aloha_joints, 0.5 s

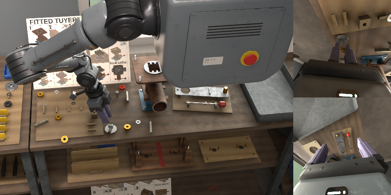R joints 68 60 -89 122 -79 -18 74, 347 -272 1062, -1 1 -100, -97 25 1, 94. L joints 15 57 -57 97 -57 -18 -6, 271 281 867, -12 -28 -95, 92 -39 0, 20. Torso joints 633. Base. Camera -872 362 2075, 71 -15 -69, -17 -99 4
[0.269, 0.992, -1.001, 1.688, -0.990, -0.317, -0.100, 0.22, 1.183, 1.048, -1.559, 2.132, -1.383, -0.321, 1.300, 1.00, 0.633, 0.000, 0.000, 0.000]

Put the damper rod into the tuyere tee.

[0.269, 0.991, -1.001, 1.687, -0.990, -0.317, -0.100, 0.22, 1.204, 1.029, -1.581, 2.133, -1.392, -0.331, 1.281, 1.00, 0.633, 0.000, 0.000, 0.000]
